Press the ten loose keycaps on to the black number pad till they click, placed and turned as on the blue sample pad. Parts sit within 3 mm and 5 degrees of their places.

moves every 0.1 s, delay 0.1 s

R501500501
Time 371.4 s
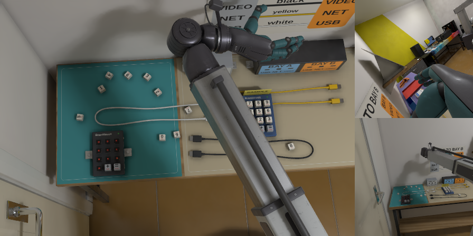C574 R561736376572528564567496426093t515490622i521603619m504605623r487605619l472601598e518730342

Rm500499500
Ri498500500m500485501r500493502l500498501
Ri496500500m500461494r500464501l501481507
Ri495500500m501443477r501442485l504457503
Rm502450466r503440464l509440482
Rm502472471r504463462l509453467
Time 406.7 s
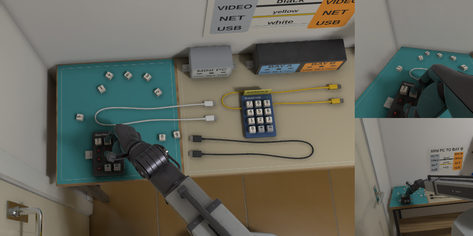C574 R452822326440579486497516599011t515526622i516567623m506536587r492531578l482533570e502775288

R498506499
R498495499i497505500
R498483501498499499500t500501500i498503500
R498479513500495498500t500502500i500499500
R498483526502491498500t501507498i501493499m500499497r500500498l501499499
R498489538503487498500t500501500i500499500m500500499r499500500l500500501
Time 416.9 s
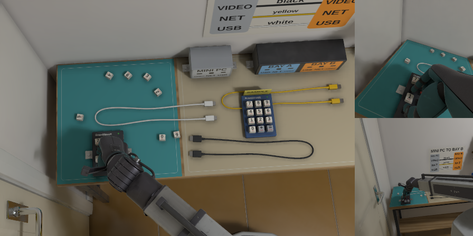C574 R447821316459590483498517598012t515526622i516569623m507536587r492531578l482533570e490768281

hold
hold
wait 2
R501501502
hold
hold
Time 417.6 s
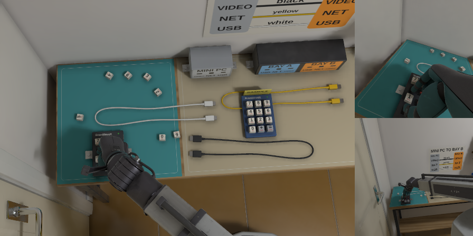C574 R447821316459590483498517598012t515526622i516569623m507536587r492531578l482533570e490768281

hold
R499499492
R498500485
R499502490
R500505497
R500508500
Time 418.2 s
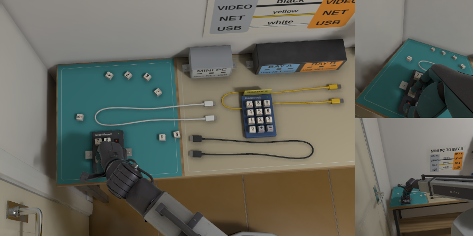C574 R446821312459590483498517598012t515526622i516569623m507536587r492531579l482533570e490768278

R499510500
R499510500i499501500
Ri499502500
R499509499i498503500
hold
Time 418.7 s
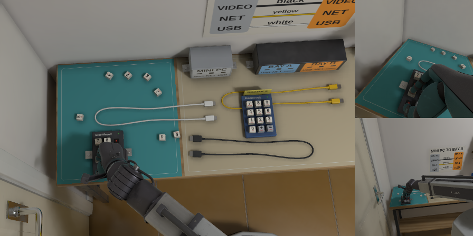C574 R446822312459590485498515599011t515526622i516567623m507536587r492531579l482533570e490769277

R499507499i498504501
R499496499i498505501
R500484501498500500500t500501500i499504501
R502479514500503502500i500498500
R506483527501507503500
R507489539502510505500
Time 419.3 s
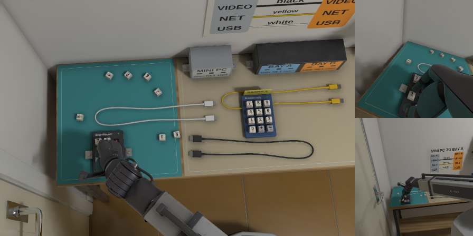C574 R447816316457589486501516599011t515526622i515570623m507536587r492531579l482533570e490764281

R509493548504512506500
R510497552505513505500
R510500553505513505500
R509503552505514506500
R509506552506514505500
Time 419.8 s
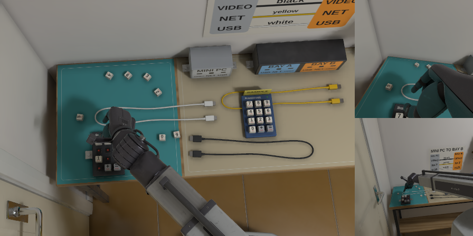C574 R451813343447585503522510597010t515527622i515568623m507536587r492531579l482533570e492767298

R509509551507513504500
R509511551507513504500
R508512547506512504500
R508512543506511504500
R506510534505509503500
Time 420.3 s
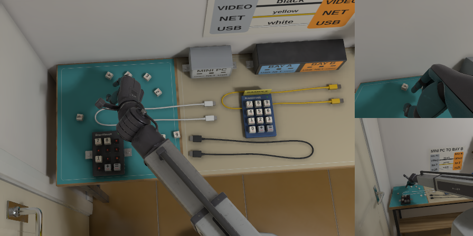C574 R456818371444579525544503590010t515527622i515568623m507536587r492531579l482533570e490776315

R505509524504507502500
R503505512
R501501504
R500500501
hold
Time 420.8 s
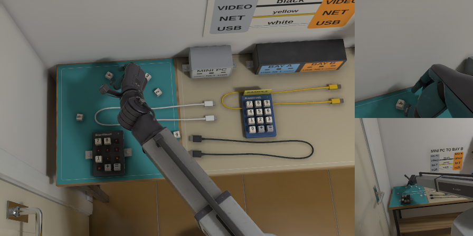C574 R457821380444576533551500586010t515527622i515568623m507536587r492531579l482533570e489780319

R499501501
R493508504
R487516507500499500500
R486517507
R489514506500499500500
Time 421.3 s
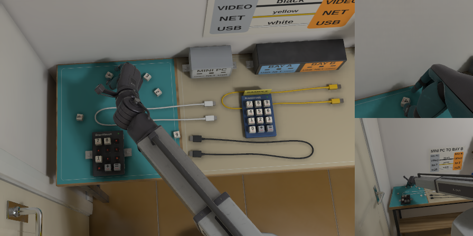C574 R452827382444576532550500587010t515527622i515568623m507536587r492531579l482533570e485785322

R494509504
R498506502t500502500i500498500
R500503501
R500502501i500499500
Rt499502500i500498500
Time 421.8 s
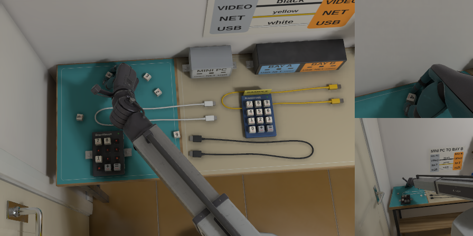C574 R450830383444576532549500587008t516528622i515566623m507536587r492531579l482533570e483788323

Rt500505499i501495499
Rt499506499i501495499
Rt499506500i500498500
Ri500499500
Rt499502499i500503500r500500499
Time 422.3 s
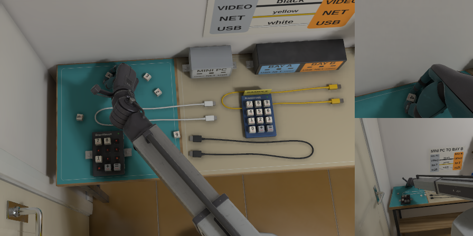C574 R450830383444576532549500587003t516532623i516563622m507536587r492531579l482533570e483788323

Rt500506497i501498499m500499497r500499497l501499498
Rt500511495i501493498m500498496r500499496l501499496
Rt500511496i501491498m500498496r500499496l502499496
Rm500498496r500499496l502500496
Rt501506498i501493499m500498496r500499496l501500496
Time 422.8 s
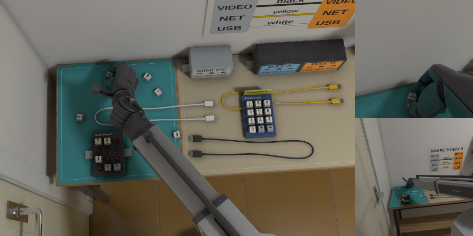C574 R450830383444577532549500587000t516535621i516563622m507534582r492530574l483531565e483788323

Rt501508498i501492499m500499496r500499496l501499496
Ri501491498m500499496r500499496l501499496
Rt501509497m500499496r500499496l501500496
Rt501511497i501489497m500499496r500499496l500500497
R501496500m500499496r500499496l500500498
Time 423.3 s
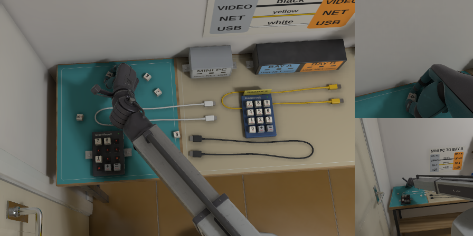C574 R450830383444577532549500587000t516535621i516563622m507532576r492528569l484531559e483788323

R501488500m500500496r500500496l500500498
R500485498500496500500t501509497i501491498
R500487495500492500500t501506498i501495499m500501498l500500501
R501489491500487500500t500504499i500496500m500501500r500501499l500500503
R501491487499484500500m500501502r500501500l500500504
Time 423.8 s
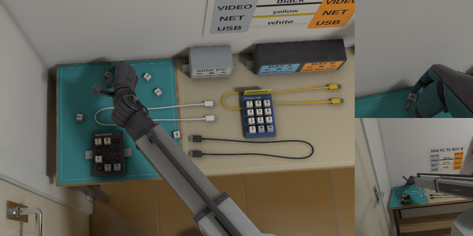C574 R450824380441577525539499592000t516535622i516564622m507533572r492529566l483531557e487782322

R501492486499482500500t501505499i501494499m500500503r500501501
R500492486500481501500t501507498i501493499m500500502r500501500
R500492486500481501500t501508497i501493498m500500499r500500498l501500501
R500493486499481500500t501510496i501492498m500500497r500500496l501500499
R499494486499481500500t501511496i501490498l501500498
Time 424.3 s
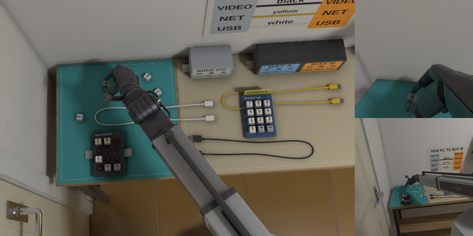C574 R450820371437577504505500600000t516535622i516563622m507533573r492529567l483531559e497778321

R499494486500482501500i502489497m500500497
R499495486500481501500i502488497r499500497
R499495486499481501500t501511496
R499495486499481501500
R499496486500481501500
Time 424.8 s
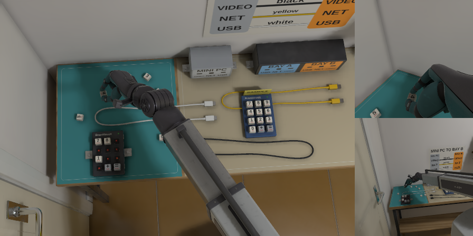C574 R449817362439577482471500596000t516535622i516563622m507533570r492529565l483531557e503776325

R499497486500481501500
R499498486499481500500
R499498486499481500500
R499498485499481501500
R498498485499481501500
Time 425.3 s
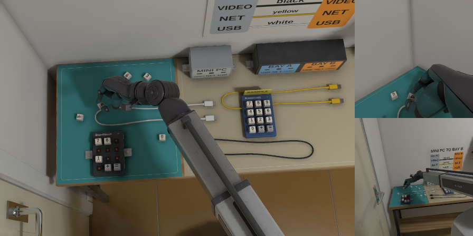C574 R448816353448577462440499580000t516535622i516563622m507533570r492529565l483531557e505775330

R498498486499481500500
R499499486499482500500
R499499485499482500500
R498499485499481500500
R498500485499481500500
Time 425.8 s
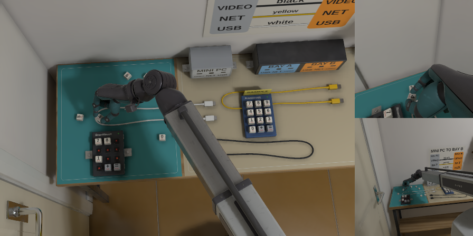C574 R447815344465577447416499554000t516535622i516563622m507533570r492529565l483531557e502775337

R498501485499482500500
R498501485500481500500
R497500485500481500500
R497500485499482500500
R498501485499482500500
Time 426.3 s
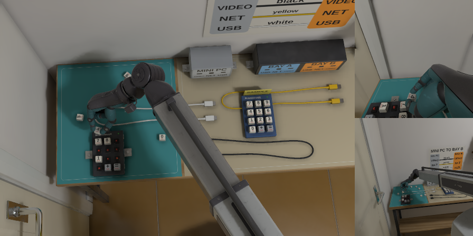C574 R446816334487577437402499519000t516535622i516563622m507533570r492529565l483531557e494775342

R498502486499483499500
R498502489499486499500
R499501491499490500500
R500500495500494500500t501509497i501491498r500500498
R501500499500497500500t501505499i500494499l500500501
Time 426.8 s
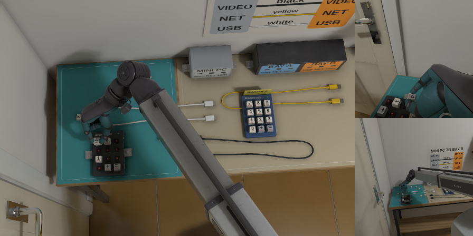C574 R445816328500577436400500500000t516535622i516563622m507533570r492529564l483531557e487776343

Rt501504499i500495499m500500503r500501500l500500503
Rm500500504r500501502l501500504
Rm500500504l501500504
R501502498t500506498i500496499m500500503r499500502
R500506494500499500500
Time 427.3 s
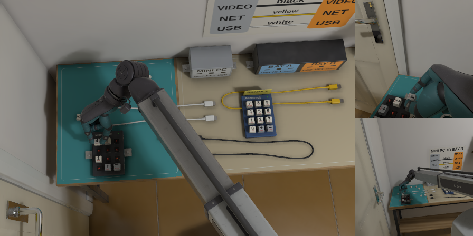C574 R445817328501577436400500499000t516534622i516563622m507533575r492530568l483531560e487777343

R500509492500498500500
R501510492500497500500
R501509494
R500507497
R500506499
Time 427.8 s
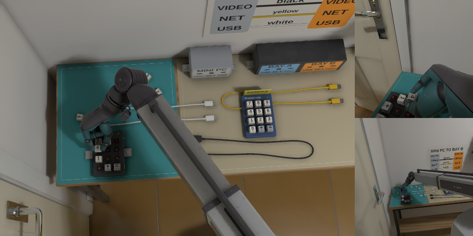C574 R445822324503577436400500495000t516535622i516563622m507533576r492530568l483531561e486781341

R501507500
R501506501
R501504501t501505499m500500501l501500502
Rt500502500i500498500l500500501
Rt500499500i500501500m500500499l500500499
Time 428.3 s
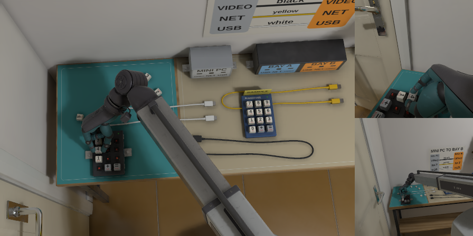C574 R445825324503577436400500495000t516534622i516564622m507533576r492530569l482530561e486783341

Rm500500499l500500499
hold
Rt500499500i500501500
Rt500498500i500502500
Rt500497500i500503500
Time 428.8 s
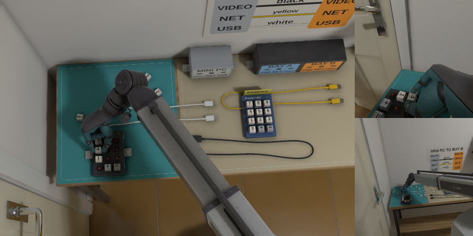C574 R445825324503577436400500495001t516533622i515565623m507533576r491530568l482530560e486783341

Rt500495500i500503500m500501503r500501503l501500503
Rt500495500i500503500m500502505r500500505l501501506
Rm499503505r500500506l500501505
Rt499498500m499501503r500500505l500501503
Rm500501503r500501503l500501502
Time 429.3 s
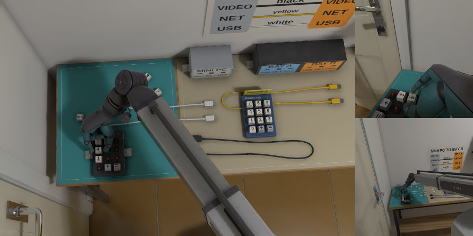C574 R445825324503577436400500495010t515527622i516569623m506535581r492530575l482531566e486783341

Rm500501503r500501503l500501505
R501499500m500501503r500501502
R501498500
R500497501m500500502
R500495502500500497500
R500494502500500493500m500500502
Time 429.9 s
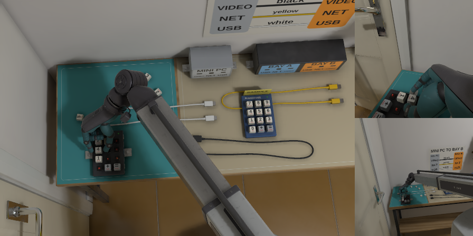C574 R445823324505577436400502495011t515527622i516569623m506536585r492531578l482532570e485782341

R500494504501500490500
R501495506501500489500
R501496505500500492500
R501498503500500496500
hold
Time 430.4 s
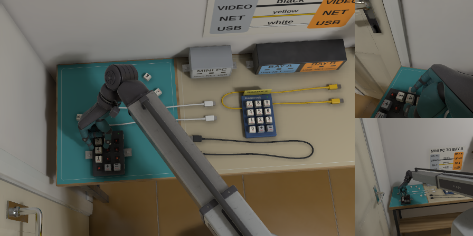C574 R446821326516575436402517496011t515527622i516569623m506536587r492531578l482532570e480777343

hold
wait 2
R509499498
R516499497
R512502498
R505505500
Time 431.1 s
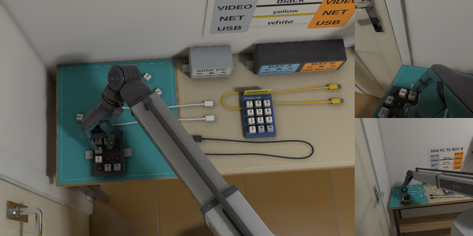C574 R450821325516576436402517496011t515527622i516569623m506536587r492531578l482532570e484777341

R501508499
R501510498i499500500
R502510499
Ri498502500
Ri497503500
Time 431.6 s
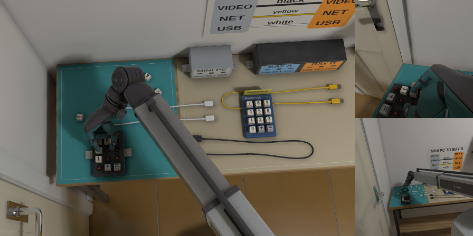C574 R450823325515576436401516496010t515527622i517567623m506536587r492531578l482532570e484779341

hold
R502507498
R502496499i496504500
R502484501i498503500
R501475512502502502500t500503499i501500500
R501475524505505506500t501508498i501494499m500499498r500500498l501500499
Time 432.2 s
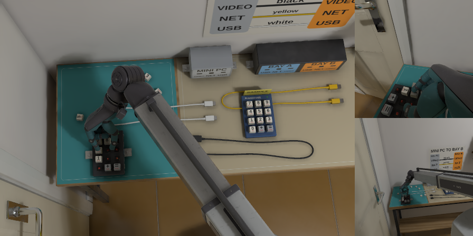C574 R450818326515576437401516496012t515527622i515570623m506536587r492531578l482532570e486773342

R501484530506507507500t501500500i500501500m499500500r499500500l500501501
R501495530506508507500t500499500m500500501
R501499519504505505500t500502499i500499500m500500499r500500499l501500500
R501500507t500508498i501492499m501498496r501499496l501499496
Rt501510497i502490498l502499496
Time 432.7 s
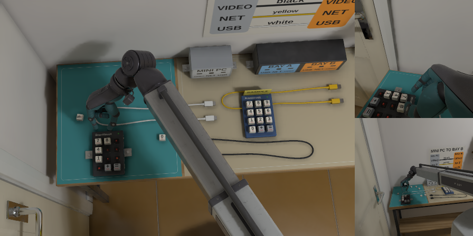C574 R450813338500582443400505508006t516531621i515568623m506536586r491531578l482532570e491769347

Ri501492499m500498496r500499496l502499496
Rt499491502i499506501m499502503r500501503l500501502 B501501500
Rr499501503l500500504 B508506500
Rm500502504 B519515500
Rr500500501l500501502 B529523500
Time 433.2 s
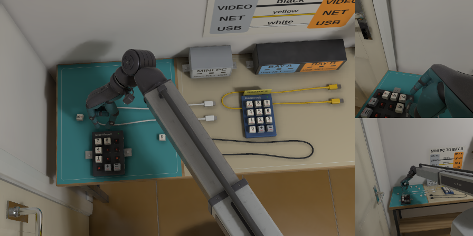C574 R448812340500582443400505508007t515529621i516566623m506536586r491531578l483531569e487769350

B535527500
Rl500501501 B533526500
B525520500
Rl500500501 B512510500
hold
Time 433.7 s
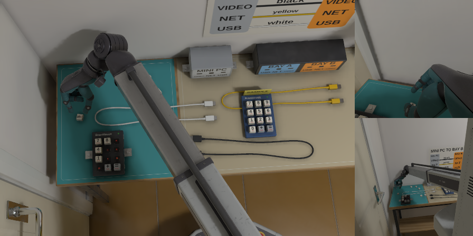C574 R429813352500582443400506507010t515527622i515568623m506537587r491531579l482532570e472769360

R503497498
hold
hold
hold
hold
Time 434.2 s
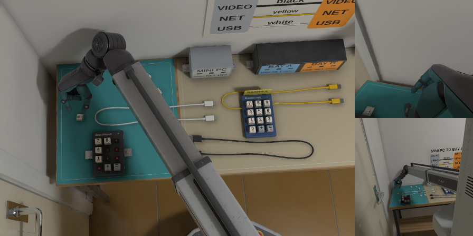C574 R430813351500582443400505508010t515527622i515568623m506537587r491531579l482532570e471769360

R500514512503503503500
R500526521505505505500
R500519515503504504500
hold
R501500501
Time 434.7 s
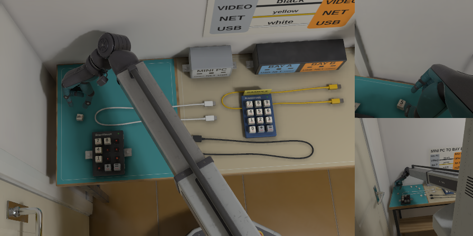C574 R429820357493585447401500513010t515527622i515568623m506537587r491531579l482532570e474776362

hold
R501501499
R501509493
R501517488
R501518487
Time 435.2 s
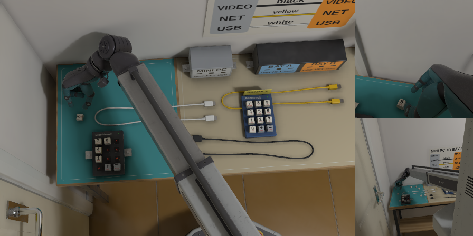C574 R429823355493585447401500513010t515527622i515568623m506537587r491531579l482532570e474779359

R500514490
R500510494
R501507498t500501500i499502500
R501503500t501500500i499500500
R501501500t501504499i501498500m500499499r500500498l500500499
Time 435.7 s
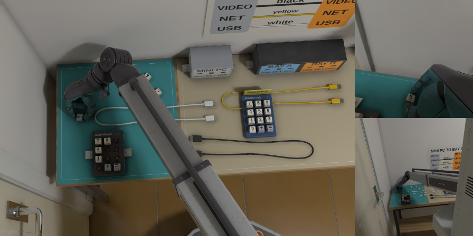C574 R429830351493585447401500513010t515527622i515568623m506537587r491531579l482532570e474784356

Rt500500501i500501500m500499500r500500499l500500501
Rt500503501i500498500m500500501
Rt499506501i500496500m500500501
Rt500505500i501492499
Rt500506500i501496500
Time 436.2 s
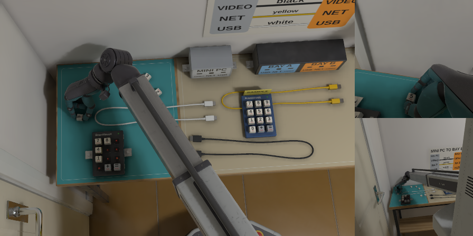C574 R429830351493585447401500513002t515532623i516564622m506536587r491532578l482532571e474784356

Rt500502499i500501500
Rt500505498i500497500m500500499l500501500
Rt500509496i501491498m500499496r500499496l501500497
Rt500509497i501489498m500498496l502499496
Rt500505499i501494499m500498496r500499496
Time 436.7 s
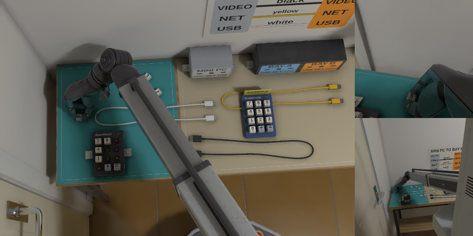C574 R429830351493585447401500513000t515534622i516562622m506535584r492531576l482532568e474784356

Rt501503499i501496499m500498496r500499496l501499496
Rt501504498m500498496r500499496
Rm500499496r500499496l501500497
R501499501r500499496
R501492501
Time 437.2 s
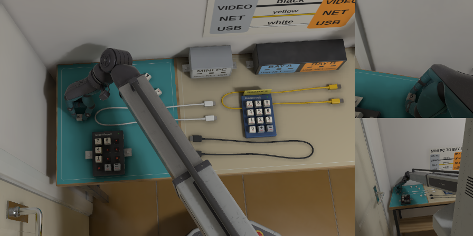C574 R429830351493585447401500513000t516534621i516563622m506533578r492529571l483531563e474784356

R500485500500501500500t500504499m500500498r500500497
R500486500500505500500
R499490499500510501500
R498491498500514502500
R497492498501517502500
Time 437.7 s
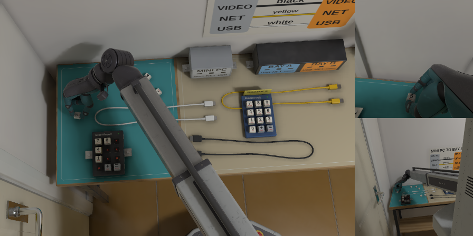C574 R428823350485585449404499527000t515533621i516562622m506533577r492529570l483531562e477778351

R497493498501518502500t501505499
R497493497501519502500
R497493497501518502500i500496499m500500499
R496494496501518502500i500495499r500500497l501500500
R496496496501518501500i500496499
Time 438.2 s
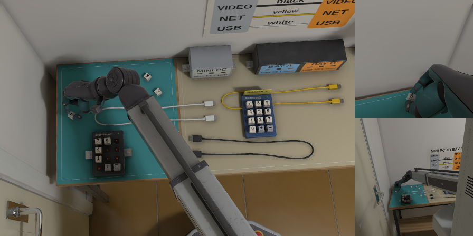C574 R425819349464585461421495561000t516534622i516563622m506533576r492529569l483531561e481776336

R497496497501518501500i501494499m500500499
R496496497502518502500i501495499
R496497496502518502500t501506498i501494499l500501500
R496497496502519501500t501507498i501493499m500500498r499500497l500501499
R496498496502519500500t501508497i501491498m500500497r499500496l500500498
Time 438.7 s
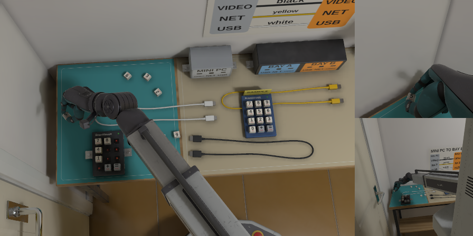C574 R422817347452584476444491582000t516534622i516562622m507533575r492529568l483531560e480774319

R496498497502518501500t501509497i501490498m500500496r500500496l501500498
R496499497502518501500t501511496i501490497r500500496l501500498
R495499496502519500500
R495499496502519500500m500499499
R495499497502517500500t501510497
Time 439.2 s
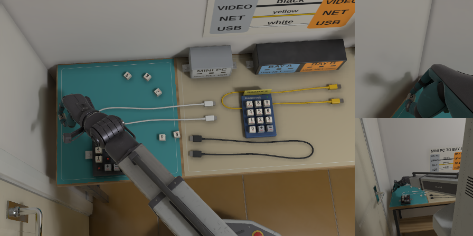C574 R419816346446584499479488597000t516534621i516562622m507533571r492529564l483531557e474774304

R496499498502516500500
R497500499502513500500
R497500499501509500500
R499500501501505500500t501509497i501492498m500500499
Rt500505498i500496499
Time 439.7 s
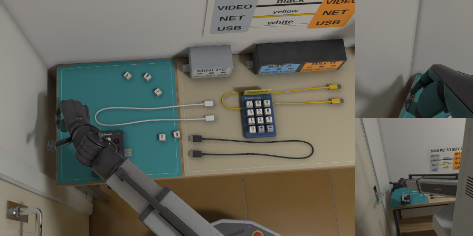C574 R417816345446584510496485599000t516534622i516562622m507532571r492529564l483531557e467775297

Rt500504499i500497500m500500502r499500500l501500503
Rm500501504r499500502l501500504
Rt501503499m500501505l501500504
Rt501504499i501494499r500500502l501500503 B494495500
B485487500
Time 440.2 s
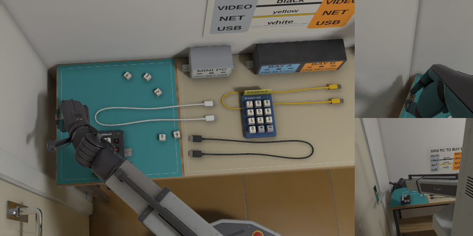C574 R418817345447584510496485599000t516533622i516562622m507533575r492529568l483531560e468775297

R503497499t500506499m500500501l501500502 B475478500
B466470500
B461466499
B458464499
B459465500
